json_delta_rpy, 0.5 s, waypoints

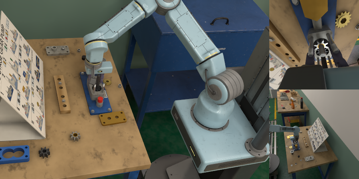R 524 -227 57, 0 0 -100, -100 1 0, 36. Camera 821 788 1071, -32 -65 -69, -94 28 17

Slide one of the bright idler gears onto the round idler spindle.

{"arm": {"position": {"x": 0.0, "y": -0.1, "z": 1.0}, "rotation": {"roll": -0.4, "pitch": -0.3, "yaw": 0.3}, "grip": 0.70}}
